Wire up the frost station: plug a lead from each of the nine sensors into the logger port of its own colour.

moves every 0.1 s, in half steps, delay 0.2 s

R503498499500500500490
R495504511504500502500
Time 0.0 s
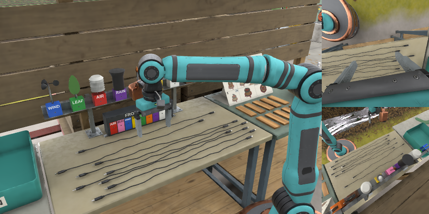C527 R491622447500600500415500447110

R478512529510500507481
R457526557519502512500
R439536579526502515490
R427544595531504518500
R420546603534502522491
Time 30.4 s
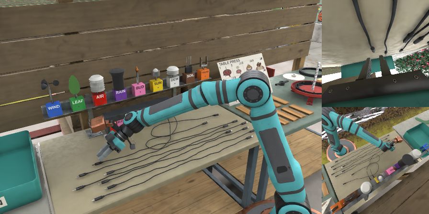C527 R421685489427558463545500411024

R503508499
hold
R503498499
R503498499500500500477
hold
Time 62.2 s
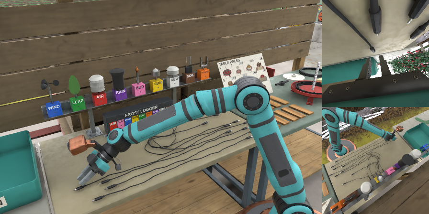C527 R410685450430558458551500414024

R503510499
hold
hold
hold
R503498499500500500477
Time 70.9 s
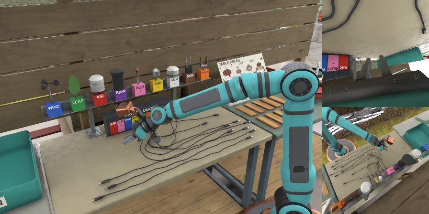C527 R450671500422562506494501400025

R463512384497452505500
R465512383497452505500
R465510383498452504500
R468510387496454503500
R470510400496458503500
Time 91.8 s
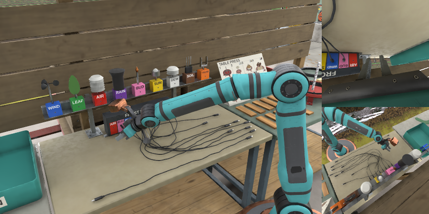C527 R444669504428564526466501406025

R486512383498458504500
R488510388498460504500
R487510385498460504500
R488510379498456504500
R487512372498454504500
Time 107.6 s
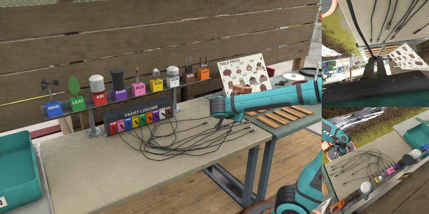C527 R591656530557558558429500570010

R366442499500470500500
R365448496502470501500
R363452495500470500500
R362458497502472501500
R360462496500472500500
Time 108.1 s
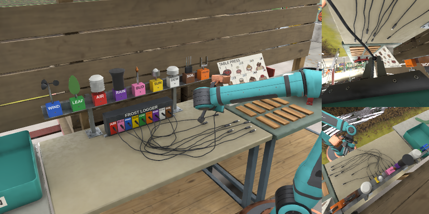C527 R563643530543557570415500553010

R360468493499470502500
R358470493499470502500
R357474490501470503500
R357476490502470501500
R357480490502470501500
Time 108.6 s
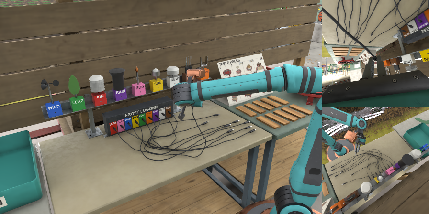C527 R533636528528558577406501533010

R357482490500470500500
R355486489499470502500
R356488487499470502500
R356488487501470503500
R356488487501470503500
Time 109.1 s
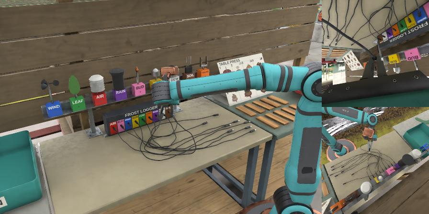C527 R501632526511558581401501512010

R356490487501470503500
R355490484500470500500
R357490485502470501500
R356490487501470503500
R357494494501470503500
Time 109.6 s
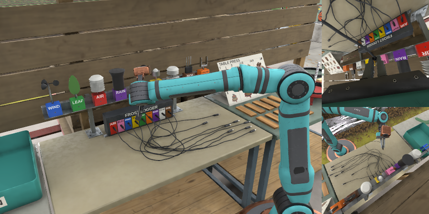C527 R470630523493558581400501491010

R361496503499470502500
R369506523499468502500
R383514544499468502500
R403522567501470503500
R422526579501472503500
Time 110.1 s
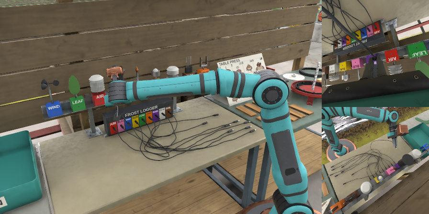C527 R440630523475558578405501469010

R445524573501478503500
R463520560501484503500
R482510536
R493504519500496500500
R502500505500498500500
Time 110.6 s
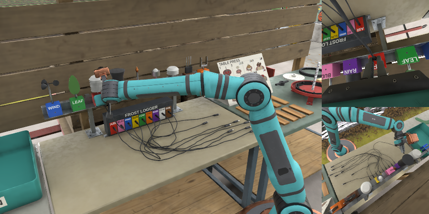C527 R425635537462557572412500453010

hold
hold
hold
hold
R500496504
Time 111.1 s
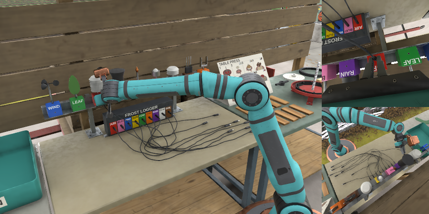C527 R424636538461557572412500452010

R498496508
R495496513
R494496517
R492496521
R489498526
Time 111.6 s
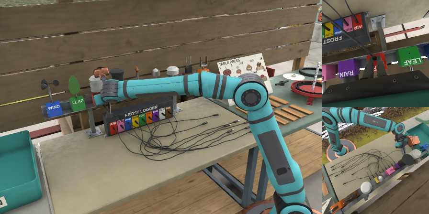C527 R423636540461557572412500452010

R485500530
R487502525
R489502521
R493502514
R495500506
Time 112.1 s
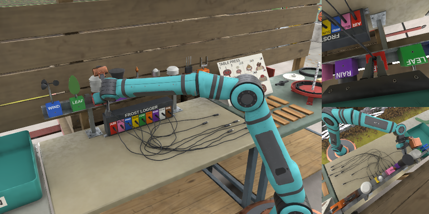C527 R422636543462558572412500453010

R497500501
R498498499
hold
R499498502
hold
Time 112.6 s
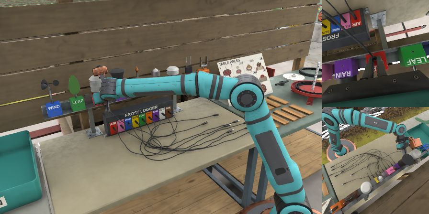C527 R422636543461558572412500453010

hold
R503496499500500500500
hold
hold
hold
R503496499500500500514
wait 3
R506492492
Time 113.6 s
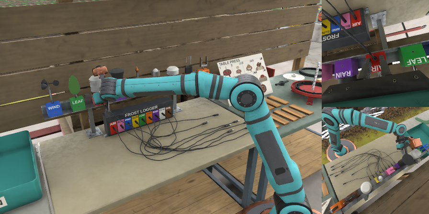C527 R422636543462558572412500453024

R514484478501506503500
R529472456501512503500
R552460434502520501500
R576454426500528500500
R603458436500534500500
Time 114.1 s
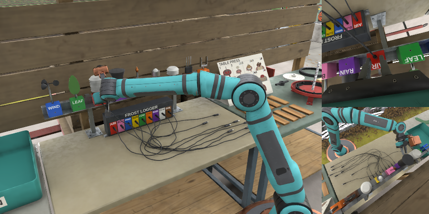C527 R425632537465557574409500458024

R623474457500538500500
R638490485500538500500
R643504506501538498500
R645510516499538497500
R646514518499538497500
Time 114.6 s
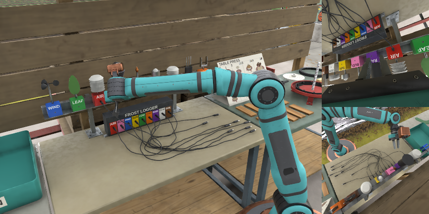C527 R451628529485557581402499482024

R646512518498538499500
R647512519500536500500
R646512518500536500500
R646514518498536499500
R644514517498538499500
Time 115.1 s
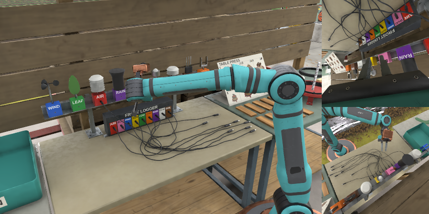C527 R481631533507557582400499509024

R644514517499538497500
R645514516501538498500
R647514516501538498500
R645516516498536499500
R645518516498536499500
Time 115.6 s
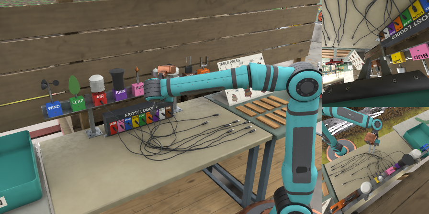C527 R511634537529557577406499535024

R644522513498534499500
R642526512500534500500
R640528511500532500500
R638532512500530500500
R638538512498530499500
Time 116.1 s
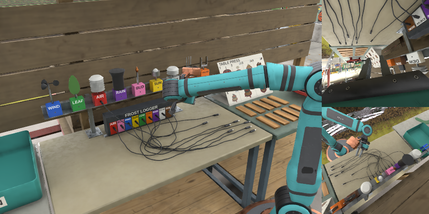C527 R541639540546557568418499557024

R636542511498528499500
R634546510498528499500
R632548509500526500500
R630552510500524500500
R628558509500522500500
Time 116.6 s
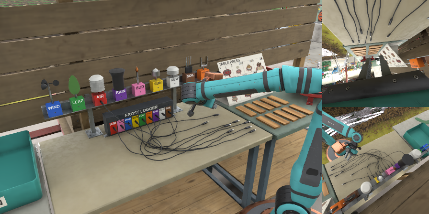C527 R570649543559558556431500573024

R626562508498520499500
R624564507498520499500
R622568508500518500500
R617570508500518500500
R612570505500516500500
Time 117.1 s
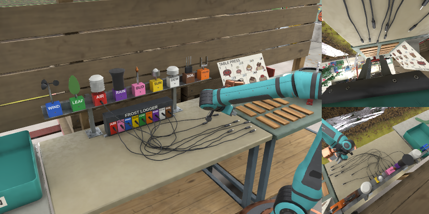C527 R596662545567558547443500582024

R599562504500514500500
R580550502500510500500
R555534501500506500500
R531518500
hold
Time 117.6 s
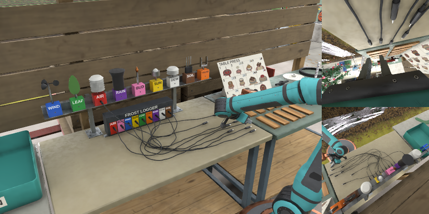C527 R616675546571558540451500587024

hold
hold
R508518502
R514536503500502500500
R521556504
R521560504
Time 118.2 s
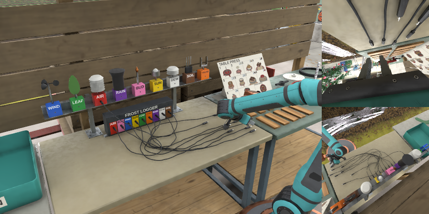C527 R618677547571558540451500587024

R514552503
R508540502
R503524499
hold
hold
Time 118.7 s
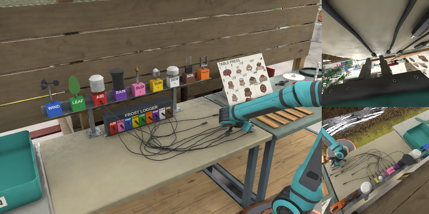C527 R621688548572558539452500588024

hold
R501498498500500500476
hold
hold
hold
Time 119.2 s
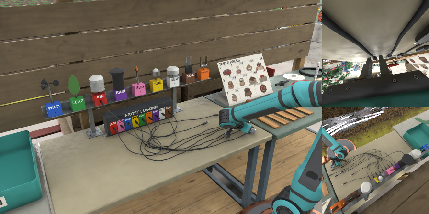C527 R621689547572558539452500588011

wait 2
R496474498500494500500
R490446497500488500500
R478410495500478500500
R466390496502470501500
R450378497502466501500
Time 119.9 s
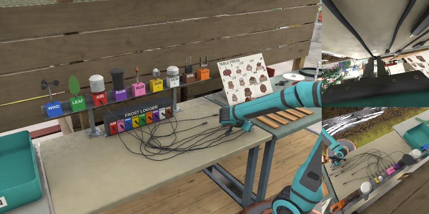C527 R619680547568558545445501584010

R436378499502464501500
R419384501500464500500
R403394505501462498500
R391406507500462500500
R384418508502464501500
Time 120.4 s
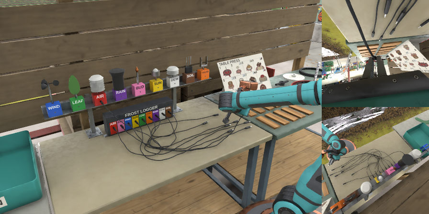C527 R605657547556558560427500568010

R376428506502464501500
R371436506502464501500
R365444505500464500500
R363450504499464502500
R360458502499464502500
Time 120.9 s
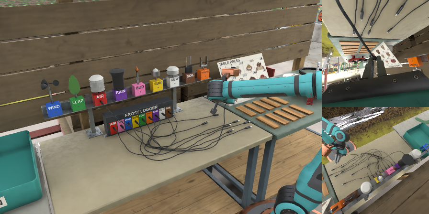C527 R578641549538557573411500546010

R359462500501464503500
R357468499502464501500
R355474498502464501500
R353478497500464500500
R353482497499464502500
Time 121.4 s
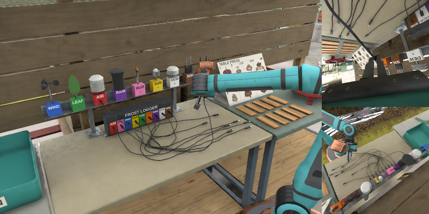C527 R548633549518557580402501521010

R354484495499466502500
R355488493501466503500
R353490492502464501500
R352490494501464503500
R356492501499464502500
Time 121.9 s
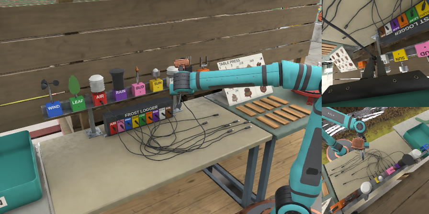C527 R516630547497557582400501496010

R359496511499464502500
R370506530499462502500
R382514550501462503500
R404524570501464503500
R422528579501468503500
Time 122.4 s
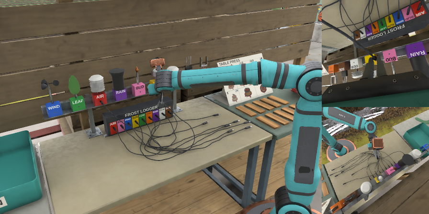C527 R486630551475558578405501469010

R445528573499474502500
R463520560499480502500
R482512536
R494504517
hold
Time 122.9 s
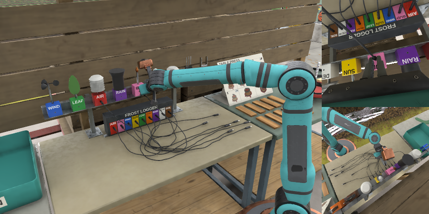C527 R473635564461558572412500452010

hold
hold
hold
hold
R504498500
